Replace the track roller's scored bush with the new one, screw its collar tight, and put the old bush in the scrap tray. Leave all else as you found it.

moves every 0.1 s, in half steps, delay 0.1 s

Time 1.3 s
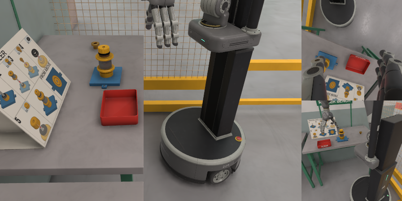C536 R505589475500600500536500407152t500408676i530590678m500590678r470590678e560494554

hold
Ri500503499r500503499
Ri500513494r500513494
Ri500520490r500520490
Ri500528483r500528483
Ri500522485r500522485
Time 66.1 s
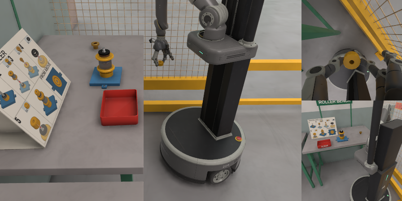C536 R519712656501600500569500572045t500465675i530596676m500532678r470605672e521548626

R500460500e500460500
R500462500e499460502
R500464500e501462506
R500468500e502466507
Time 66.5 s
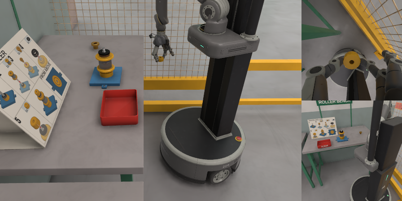C536 R519703656501600500569500572045t500465675i530596676m500532678r470605672e521540626

R501476498e500474503
R501484498e499486502
Re500492500
R502494501
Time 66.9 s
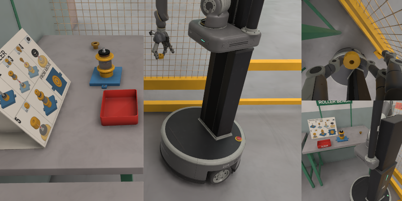C536 R519698656501600500569500572045t500465675i530596676m500532678r470605672e521535627

hold
hold
hold
R500468500502500501500
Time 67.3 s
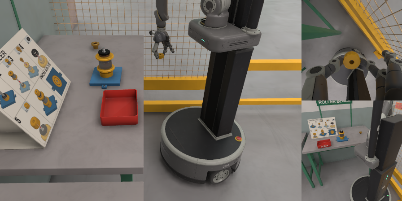C536 R519698656501600500569500572045t500465675i530596676m500532678r470605672e521534627

R500438500500500503500
R501414498
R501400498
R497392500
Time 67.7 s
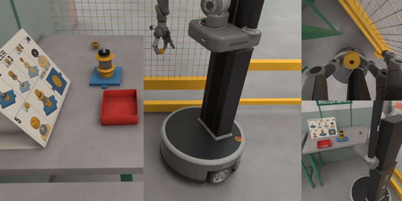C536 R519687656499600500569500572045t500465675i530596676m500532678r470605672e524525620

R498394499500498500500
R497400497498492499500
R493406496500484497500
R487410494500468497500
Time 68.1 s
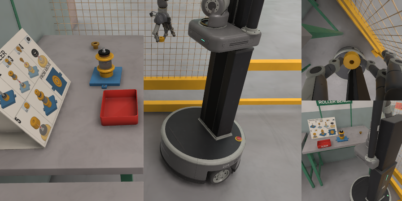C536 R519664656499600500567501574045t500465675i530596676m500533678r470605672e530511604

R482414490498448499500
R475418487500428500500
R465422479501414498500
R454432467500406497500
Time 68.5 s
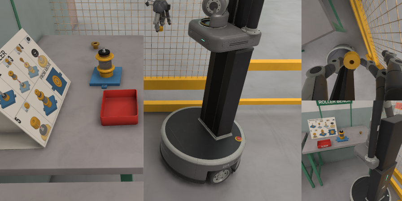C536 R515645653499600500535500594045t500465675i530596676m500533678r470605672e541501593

R446442458498402499500
R444454451498402499500
R442464444500404500500
R442474439500404500500
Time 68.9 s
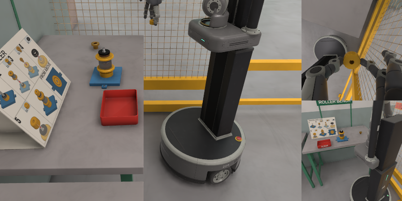C536 R504632645500600500463500593045t500465675i530596676m500533678r470605672e550496587

R444480436500404500500
R445484434500406500500
R448488431498406499500
R450492428498404499500
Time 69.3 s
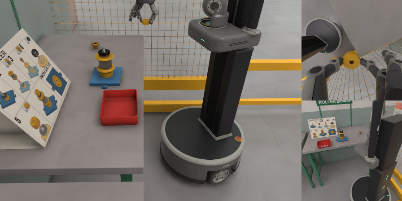C536 R492628631499600501410499543045t500465675i530596676m500533678r470605672e552495584

R452496427500404500500
R455496426500406500500
R457498423500406500500
R460502423499404502500
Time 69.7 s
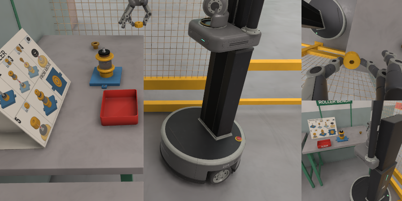C536 R481627614500600501404500471045t500465675i530596676m500533678r470605672e551495582

R463502423499404502500
R464504421500404500500
R467506421500406500500
R468508419500406500500
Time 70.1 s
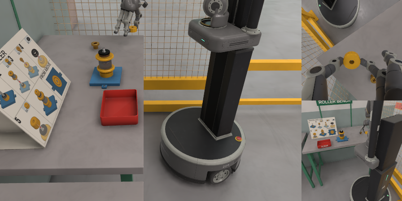C536 R473628597500600501450500413045t500465675i530596676m500533678r470605672e547496580

R471510419500406500500
R475512417498406499500
R477516418497406500500
R481520419499418502500
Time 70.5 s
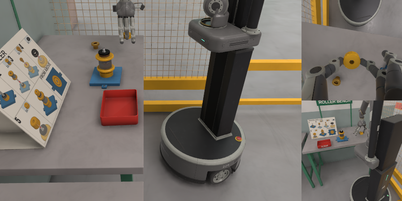C536 R466631578500600501521501402045t500465675i530596676m500533678r470605672e542498579

R484524419499432502500
R485530420499450502500
R489538426500470500500
R494548438500486500500
